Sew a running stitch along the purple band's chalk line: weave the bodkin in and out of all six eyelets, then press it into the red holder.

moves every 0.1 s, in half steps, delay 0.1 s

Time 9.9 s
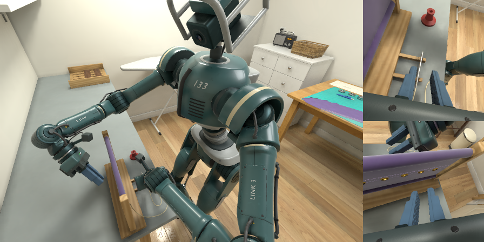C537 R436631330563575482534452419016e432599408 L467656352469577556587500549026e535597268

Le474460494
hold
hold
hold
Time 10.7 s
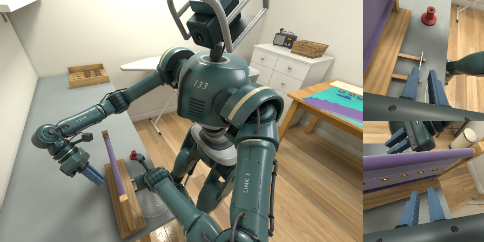C537 R436631330563575482534453419016e432599408 L466659353469577555587500549015e528591268

L486538510498500500500
L492532508
L496526508e488512510
L496522504
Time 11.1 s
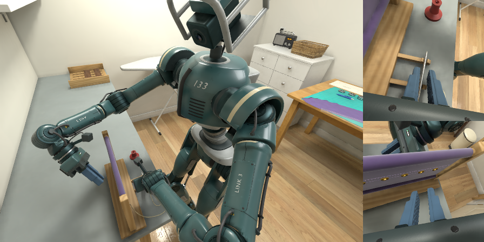C537 R436631330563575482534453419016e432599408 L463666355469578554587500549015e525596271

L498512502
L500506502
hold
hold
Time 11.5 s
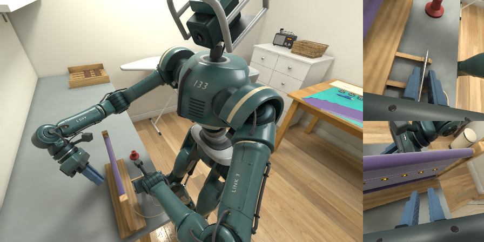C537 R436631330563575482534452419016e432599408 L463670356469578554587500549015e523597272

L500500500500500500485
hold
hold
hold
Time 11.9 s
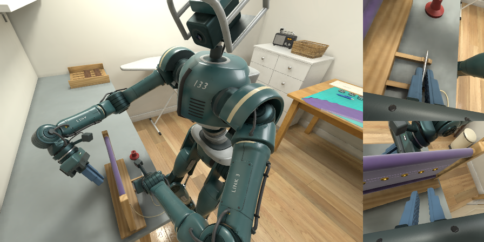C537 R436631330563575482534452419016e432599408 L463670356469578554587501549004e523597272

hold
hold
R502502500 L500492500
R502504498 L500482500
R504506494 L498470498500496500500
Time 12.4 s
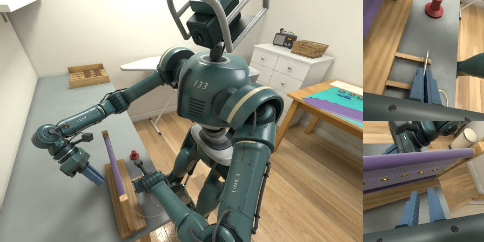C537 R436631330563575482534452419016e432599408 L463669356469578554587500549003e523597272

R508506492 L500460494500492498500
R510508490 L500458490500486498500
R510512488 L500460484500478496500
R510512488 L502466480500468494500
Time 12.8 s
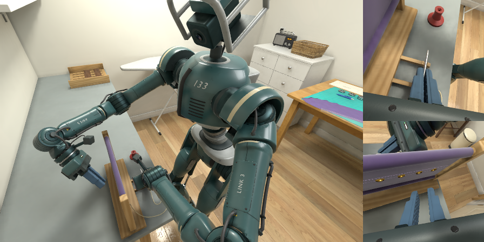C537 R438633328563575482534452419016e432600407 L463661355465578552583500556003e526595270

R512512488 L500472476498464494500
R510512488 L502476476498462496500e524508496
R510512488 L502476474500460496500e520506498
R510510488 L502476472500460494500
